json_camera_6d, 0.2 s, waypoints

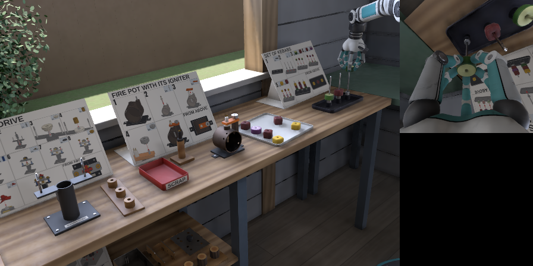R 755 -333 1865, 6 85 53, -73 -33 60, 35, tips 0 -25 147, 25 -8 147, 15 21 146, -15 21 146, -24 -8 147. Base. Camera 665, -7 -92 -40
{"arm": {"position": [0.755, -0.333, 1.865], "rotation": [-0.686, 0.415, -0.597, -0.725, -0.329, 0.605], "gripper": 0.035, "thumb": [0.000, -0.025, 0.147], "index": [0.025, -0.008, 0.147], "middle": [0.015, 0.021, 0.146], "ring": [-0.015, 0.021, 0.146], "little": [-0.024, -0.008, 0.147]}, "base": [0.000, 0.000, 0.000]}

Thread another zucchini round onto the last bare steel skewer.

{"arm": {"position": [0.757, -0.306, 1.876], "rotation": [-0.686, 0.415, -0.597, -0.725, -0.329, 0.605], "gripper": 0.020, "thumb": [0.000, -0.014, 0.142], "index": [0.009, -0.002, 0.139], "middle": [0.008, 0.008, 0.139], "ring": [-0.008, 0.008, 0.140], "little": [-0.009, -0.002, 0.139]}, "base": [0.000, 0.000, 0.000]}
